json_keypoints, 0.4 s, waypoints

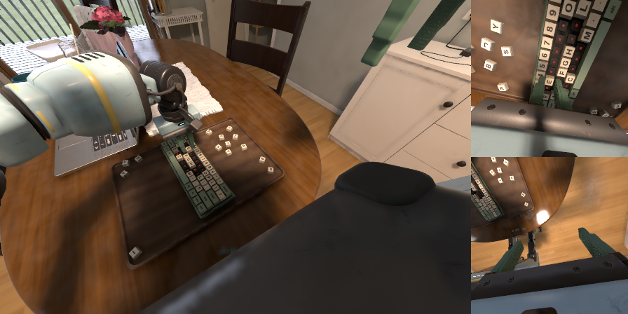R 330 -373 345, 0 0 -100, 0 -100 0, 110. L 577 -63 53, 0 0 -100, -11 99 0, 19. Base. Camera 212 -36 428, 53 -29 -79, -48 -88 0
{"right": {"points": [329.9, -373.0, 464.9, 329.9, -308.0, 344.9, 329.9, -438.0, 344.9]}, "left": {"points": [577.6, -62.6, 172.8, 574.9, -43.3, 52.8, 579.4, -81.9, 52.8]}, "base": [0.0, 0.0, 0.000]}

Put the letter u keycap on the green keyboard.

{"right": {"points": [329.8, -373.0, 465.5, 329.8, -308.0, 345.5, 329.8, -438.0, 345.5]}, "left": {"points": [601.0, 80.5, 181.4, 603.8, 103.2, 61.4, 597.5, 58.3, 61.3]}, "base": [0.1, 0.0, 0.000]}
